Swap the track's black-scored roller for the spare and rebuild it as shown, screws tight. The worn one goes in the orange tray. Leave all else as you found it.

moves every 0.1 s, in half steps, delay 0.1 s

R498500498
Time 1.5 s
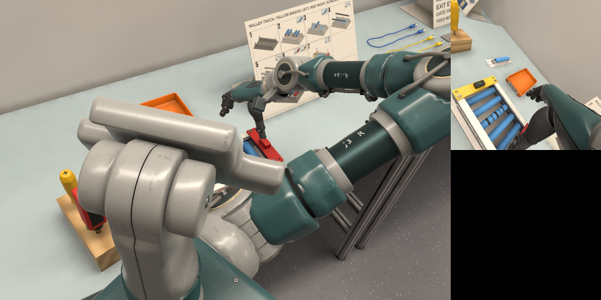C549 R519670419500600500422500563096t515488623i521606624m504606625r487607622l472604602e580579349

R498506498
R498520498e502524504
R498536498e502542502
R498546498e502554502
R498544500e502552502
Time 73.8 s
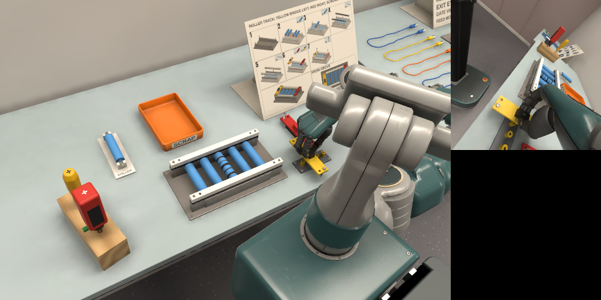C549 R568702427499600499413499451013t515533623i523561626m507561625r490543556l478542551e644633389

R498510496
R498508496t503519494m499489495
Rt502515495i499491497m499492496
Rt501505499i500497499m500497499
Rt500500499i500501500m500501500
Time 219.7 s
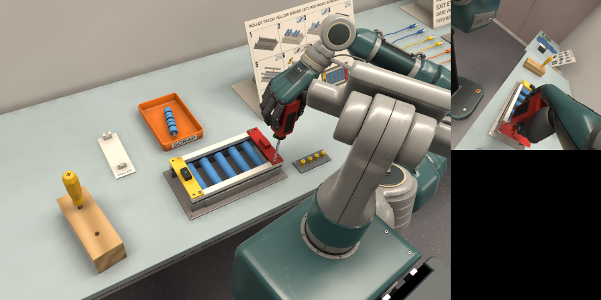C549 R544661414504600500412503453036t516524624i521575625m504576625r487574621l473574610e634634402

R500512498
hold
R500512496500502498500t500527491
hold
R500512498
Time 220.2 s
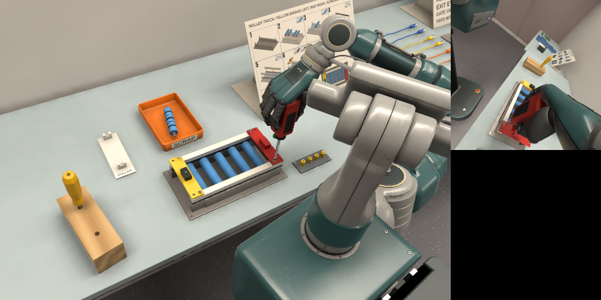C549 R544661414504600500411503454037t516524624i521575625m504576625r487574621l473574610e635634402

hold
R500512498500502498500
R500512498
hold
hold
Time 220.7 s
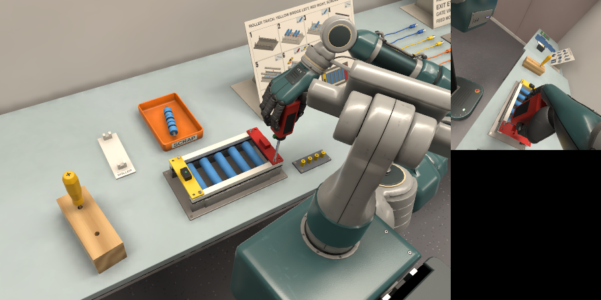C549 R544661414504600500411504455037t515524624i521575625m504576625r487574621l473574610e635634401

R500512498
R500512498500502498500
hold
R500512498
R500512498498502498500
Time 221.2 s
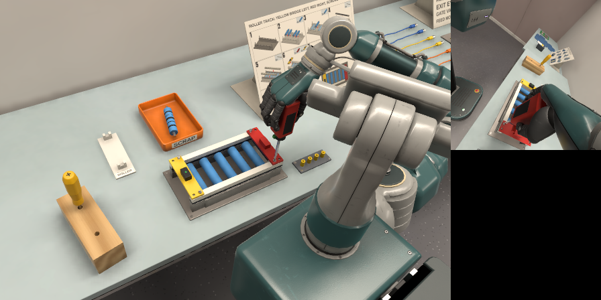C549 R544661414504600500410504456037t515524624i522575625m504577625r487575621l473574610e635634401

hold
R500510498500502498500
R500512498
Rt508527492i498487497m500488498r501495499
R498498498500500500500t513527492m499487497
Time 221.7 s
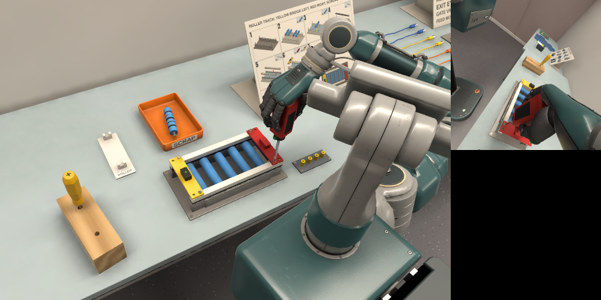C549 R544662414504600500410503456036t503524622i522572625m506579625r487576621l473574610e635634401

Rt518528492i498491498
Rt522529492
R496498498t524529491m497487497
Rt525530491
R498498498500500500500t526530490
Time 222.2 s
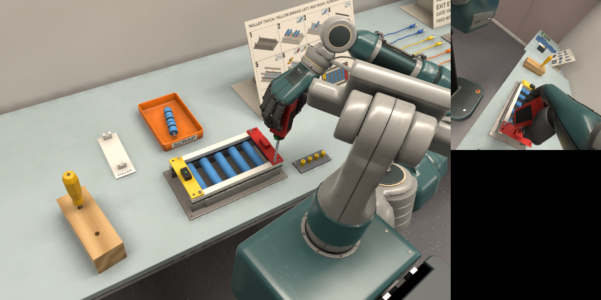C549 R544661414504600499411503454036t502523622i522571625m506578625r487576621l473574610e635634402

R500494500500486500500t527531490r500496500
R500492500500472500500
R500492500500464500500
R502490498500462502500t522530489i498489497r501496499
R502490498498462502500
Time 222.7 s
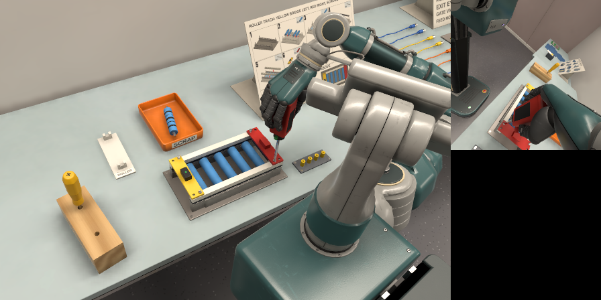C549 R544661415504600500424503435037t512524624i522574625m505579625r487573622l473574610e629637407

R502490496498462502500t517529490i498485497m498487497
R502488498500462500500
R502486498500464500500t510527490i498483496r501500500
R500482498500472500500t506526491
R500480498498482502500t502526491i499481496m500490497r500505501
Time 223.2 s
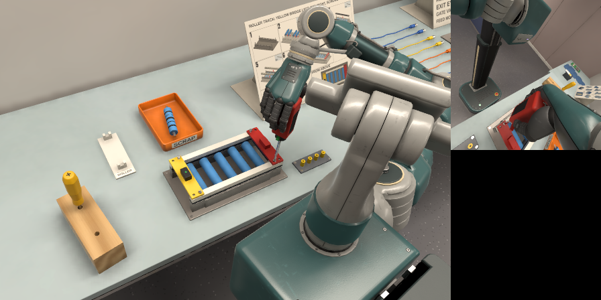C549 R544660416504600500453502412034t528525624i519576625m502573625r487569621l473574610e622639413

R500488498500492500500t496525491i500483496m501495498r500499500
Rt494525492m501496499
Rt493525492
hold
Rt494526491i501483497m501494498
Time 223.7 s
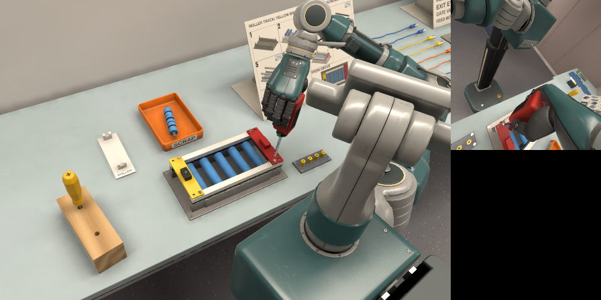C549 R545658416504600500456502410035t525525624i519576625m503574625r487570621l473574610e620639414

hold
Rt494526491i501484497
R496484500500502500500
R494470504500506500500t495526491m501492498r501496499
R486472516498518500500
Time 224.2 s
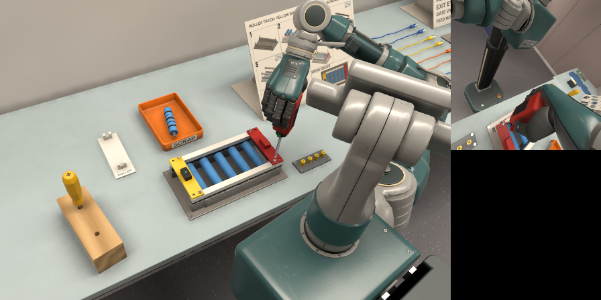C549 R544657417504600500455502411036t520525624i520576625m503576625r487572622l473574610e619639415

R480486526498530498500t495526491
R476496536498538498500
R476498538500538498500
R476498536500538498500e502492500
R474496536500538498500e500496500
